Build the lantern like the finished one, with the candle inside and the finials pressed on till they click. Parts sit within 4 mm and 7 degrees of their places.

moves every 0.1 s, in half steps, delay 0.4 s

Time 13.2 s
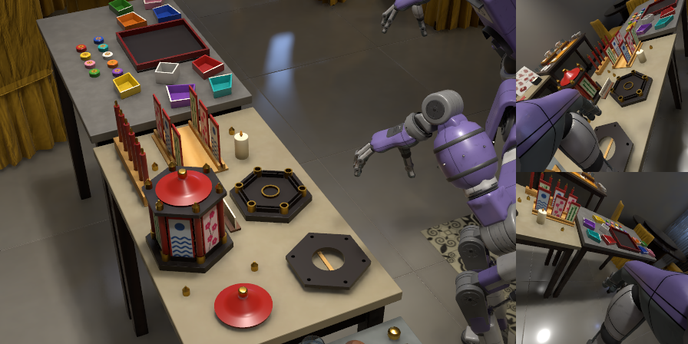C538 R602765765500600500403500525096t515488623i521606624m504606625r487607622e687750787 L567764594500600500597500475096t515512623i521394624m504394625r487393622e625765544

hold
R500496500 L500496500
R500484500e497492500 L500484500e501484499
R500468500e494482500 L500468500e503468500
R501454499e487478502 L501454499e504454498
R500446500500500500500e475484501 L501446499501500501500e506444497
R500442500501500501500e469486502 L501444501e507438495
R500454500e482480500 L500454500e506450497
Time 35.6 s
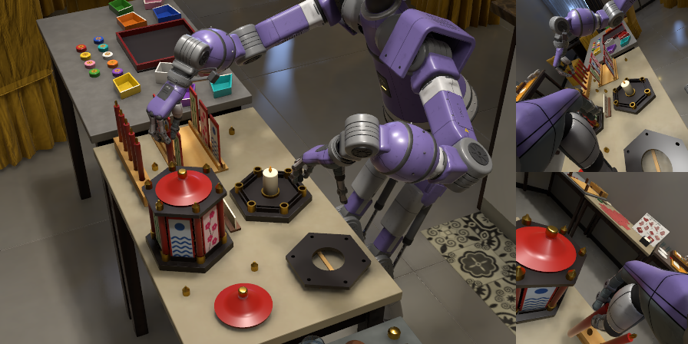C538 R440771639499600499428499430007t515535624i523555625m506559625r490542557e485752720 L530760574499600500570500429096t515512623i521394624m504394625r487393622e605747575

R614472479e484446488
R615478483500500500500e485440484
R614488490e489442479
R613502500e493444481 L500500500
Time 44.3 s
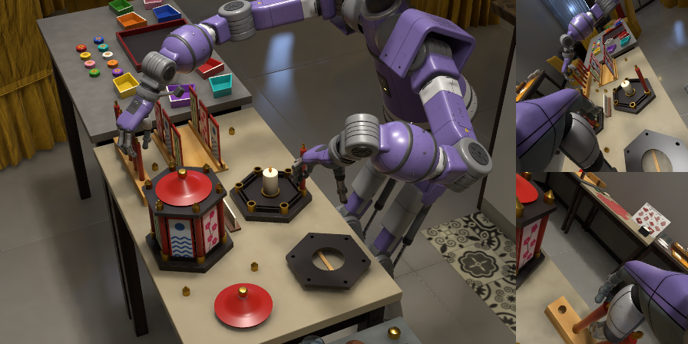C538 R414791654500600500429500430026t515527624i524567625m506567626r490540566e479736728 L530760574499600500570500429096t515512623i521394624m504394625r487393622e605747575

Rt500504500i500496500m500496500
Rt500499500i500496500m500501500
Ri500496500
Ri500495500
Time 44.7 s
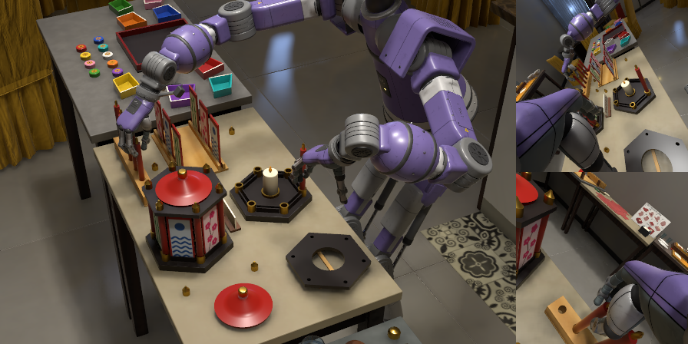C538 R414791654500600500429500430014t515532624i524562625m506559625r490540566e479736728 L530760574499600500570500429096t515512623i521394624m504394625r487393622e605747575

Ri500495500
Ri500495500
Rt500502500i500499500
Rt500507499i499498499m500497499r500500499
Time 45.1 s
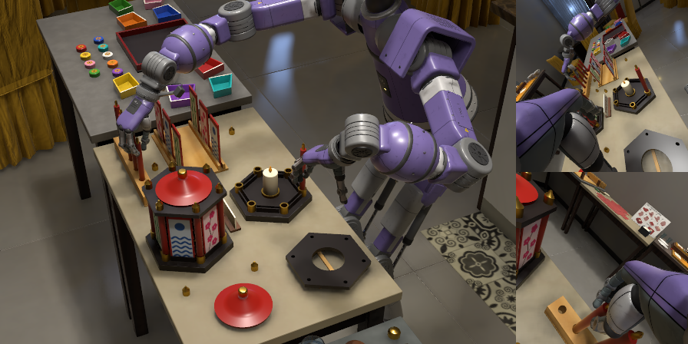C538 R414791654500600500428500430012t515531624i524557625m506560625r490540566e479736728 L530760574499600500570500429096t515512623i521394624m504394625r487393622e605747575

Rt500509498i499498499m500496499r500500497
Rt500507498
R500496500t500507498i499497499m500496498r500500497
R500480500t500507498m500495498r500500497
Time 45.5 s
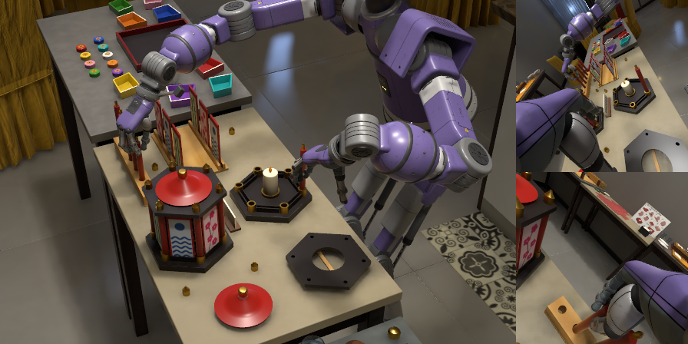C538 R414791654500600500428500430011t515531624i524553626m506560625r490540566e479736728 L530760574499600500570500429096t515512623i521394624m504394625r487393622e605747575

R501460499t500508498
R506440497t500509498i499496499m500494498r500500497e495468509
R518434495e494460516
R552446485i499496498r500501497
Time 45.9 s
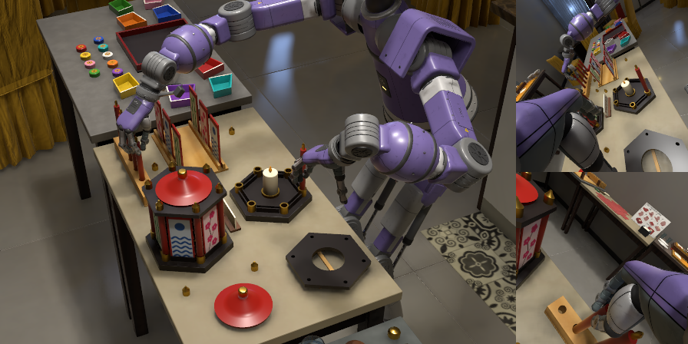C538 R414790654500600500429500430007t515534624i523553625m506559625r490540562e479736728 L530760574499600500570500429096t515512623i521394624m504394625r487393622e605747575

R586468473t501510497m499493497
R605488468r500501498
R609494466t501512496i499496499r500501498
R609498466500500500500t501512496m500492497
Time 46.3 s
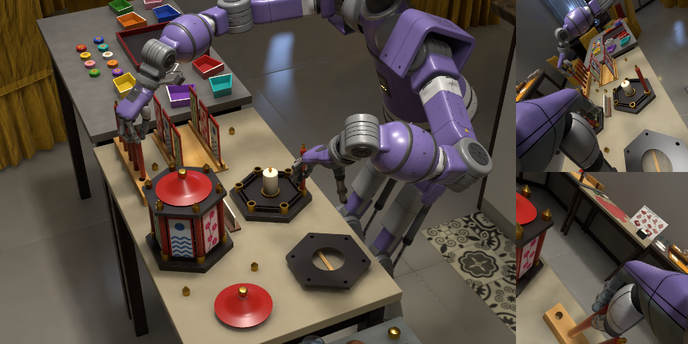C538 R416778653499600500428500430007t515534624i523552625m507559625r490540559e478729732 L530760574499600500570500429096t515512623i521394624m504394625r487393622e605747575

R613496465i499495498r500501499e500494497
R610496465500500500500t500511496e499492486
R609496463e500496476
R609498463500500500500e502500464
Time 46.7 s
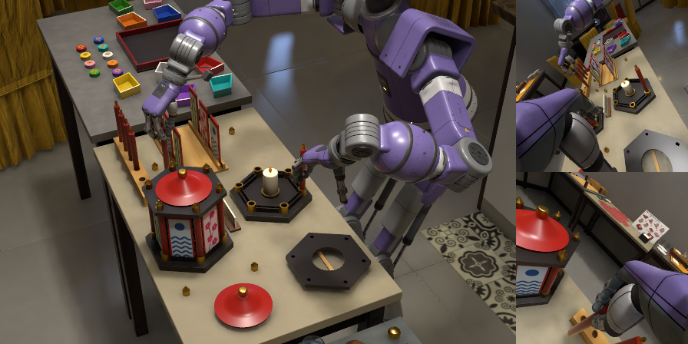C538 R435775647499600500428499430006t515534624i523552625m506559625r490542557e477728736 L530760574499600500570500429096t515512623i521394624m504394625r487393622e605747575

R611496463i500497499e503498457
R613498465e505498453
R609498466500500500500e508500443
R607498465e512500436
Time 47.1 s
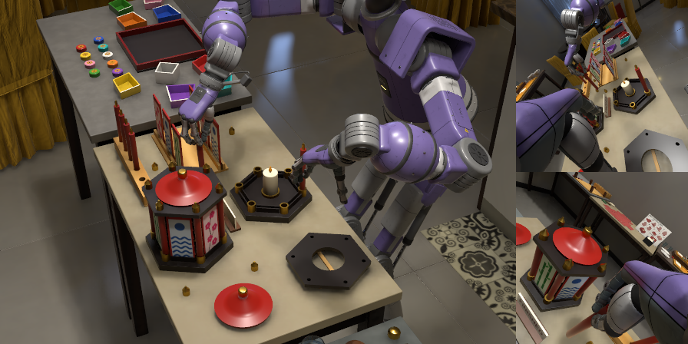C538 R462775639498600500428498430006t516535624i523551625m506559626r490543556e477727731 L530760574499600500570500429096t515512623i521394624m504394625r487393622e605747575

R610500465e518502427
R610502465e523502424
R606506466t499511497m499491496e529504421
R572524476
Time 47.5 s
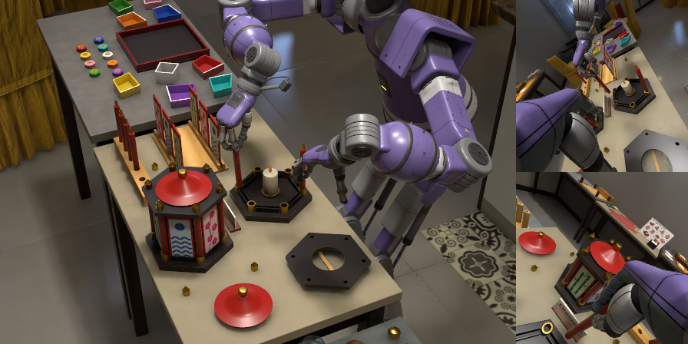C538 R485774632497600499428497431005t516535624i524551625m506559626r490543556e479727719 L530760574499600500570500429096t515512623i521394624m504394625r487393622e605747575

R535538488500500500500
R510528498
R503512500
hold
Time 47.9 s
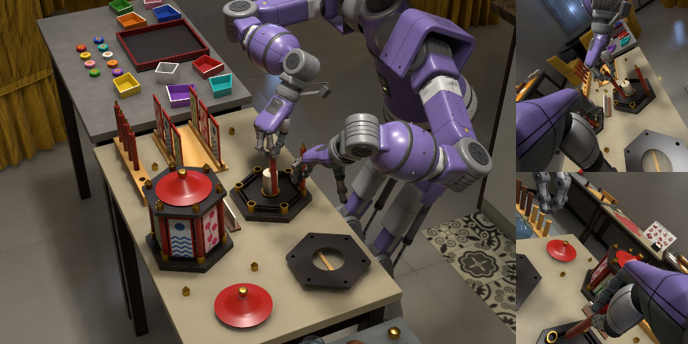C538 R505774625497600499428497431005t516535624i524551625m506559626r490543556e483728707 L530760574499600500570500429096t515512623i521394624m504394625r487393622e605747575

hold
hold
hold
R500500497500500506500
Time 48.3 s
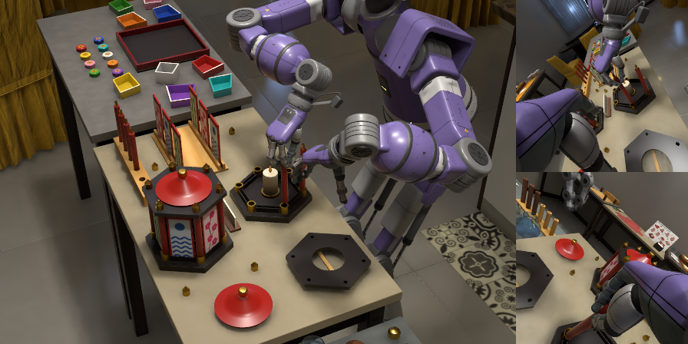C538 R510780624497600499428497431005t516535624i524551624m505559626r490543556e485731704 L530760574499600500570500429096t515512623i521394624m504394625r487393622e605747575

R503500494500500508500i499499499m500490495
R503500494
hold
hold
hold
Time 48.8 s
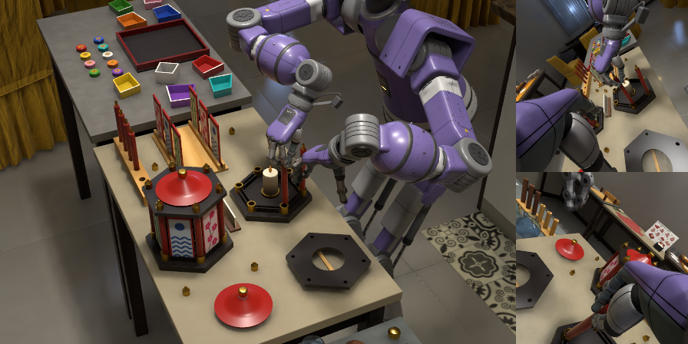C538 R510780623495600499428496430005t516535624i524551624m505559626r490543556e486731702 L530760574499600500570500429096t515512623i521394624m504394625r487393622e605747575

hold
R501504501t498511496i500498500
R503508503
R503510503
R501510501
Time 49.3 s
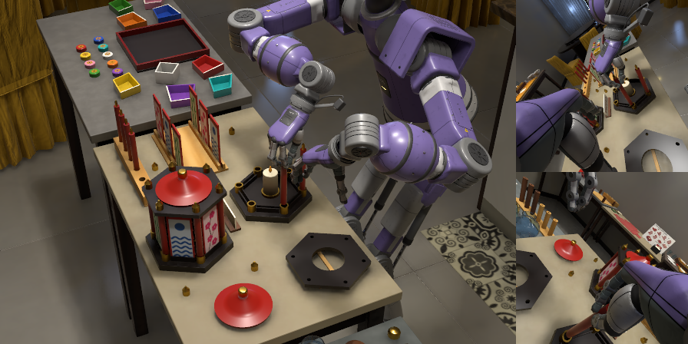C538 R510780623494600499428495431005t516535624i523551624m506559625r490543556e486731702 L530760574499600500570500429096t515512623i521394624m504394625r487393622e605747575

R500516500
R500524500
R501530501
R500530500t498510497i499497499
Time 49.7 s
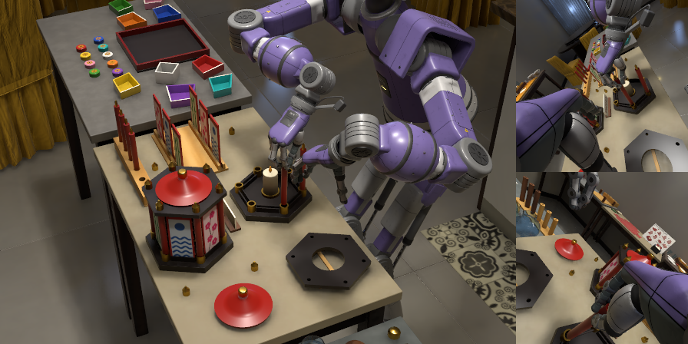C538 R510781623493600499428495431005t516535624i524551625m506559625r490543556e486731702 L530760574499600500570500429096t515512623i521394624m504394625r487393622e605747575

R499518501t501507498m500497499
Rt502504499
Rt502505499i499496499m500500501
Rt500497503i500500501m501500503r500497511
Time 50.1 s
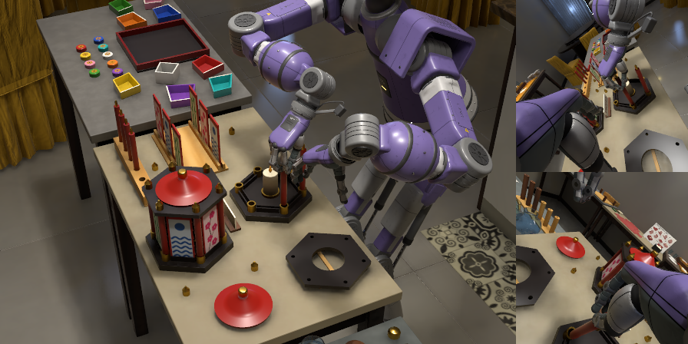C538 R511786623494600499428495430000t515542622i524550625m506552622r490543556e486735702 L530760574499600500570500429096t515512623i521394624m504394625r487393622e605747575

Rt500498503
R497498506t500501501m500498501r500499508
R496496513i500498499m500499499
R495496517t501508497i499496498m500496498r500501499e494490513
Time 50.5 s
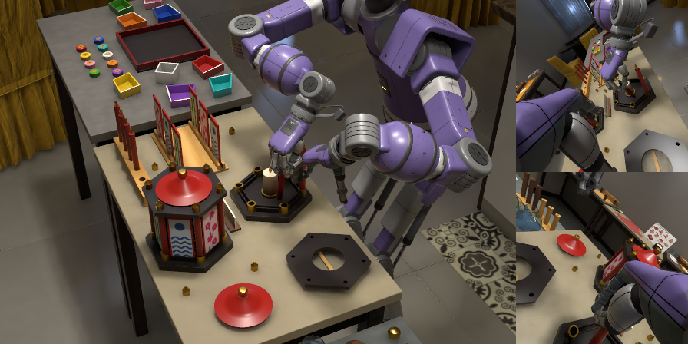C538 R510787623494600499428495430000t515542622i523550625m506552623r490543556e486735702 L530760574499600500570500429096t515512623i521394624m504394625r487393622e605747575

R497496516t502512496i498494498m500494498r500500497
R497498516t502512495m499494497
R495500517i498494498r500500497
R495498514i499494497m499495497r500500497
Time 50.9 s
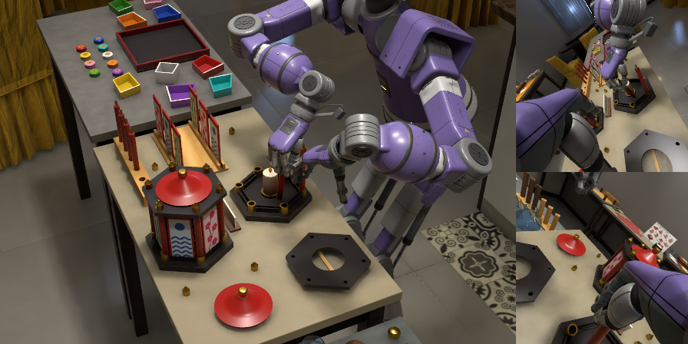C538 R510787625493600499428495430000t515541624i524550626m506552625r490540566e486735703 L530760574499600500570500429096t515512623i521394624m504394625r487393622e605747575

R496498510
R498498509t502511496r500500497
R499500507
R499500504r500501497
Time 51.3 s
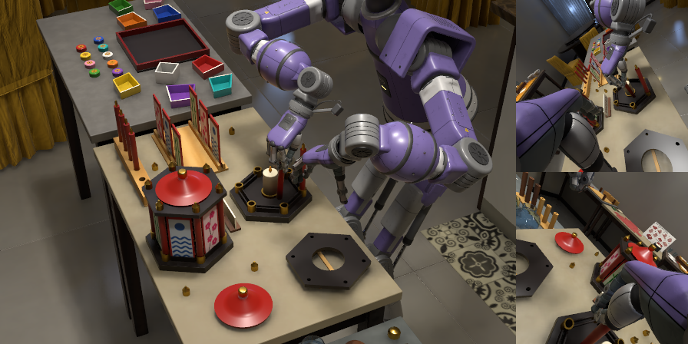C538 R509786629494600499428495431000t515543623i523550625m506550624r490540562e484734707 L530760574499600500570500429096t515512623i521394624m504394625r487393622e605747575

hold
Rr500501498
Rr500501498
hold
